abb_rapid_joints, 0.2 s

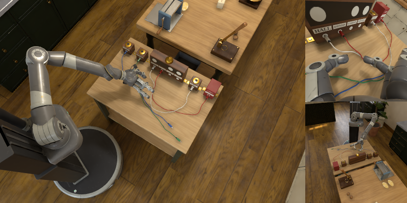R joints -72 77 -62 115 143 10 8, 695 57 78, 71 -41 -57, -32 -91 25, 39, tips 0 -32 158, 30 125 156, 0 30 160, -30 125 157. Torso joints 737. Camera 310 -525 1466, 22 29 -93, 81 -59 0
MoveAbsJ [-72.4,76.9,-62.4,114.8,143.4,10.2,7.8], vmax, fine, tool0;
g_MoveTo 38.8;
Set_thumb [0.0,-32.4,158.3];
Set_index [30.3,125.4,156.3];
Set_middle [0.0,29.7,160.2];
Set_ring [-30.3,124.5,157.0];
Set_torso [737.5];

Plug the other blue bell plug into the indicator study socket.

MoveAbsJ [-68.7,74.6,-60.0,114.2,145.2,2.2,12.5], vmax, fine, tool0;
Set_thumb [0.0,-32.3,158.3];
Set_index [30.3,125.3,156.5];
Set_middle [0.0,29.4,160.1];
Set_ring [-30.3,124.5,157.1];
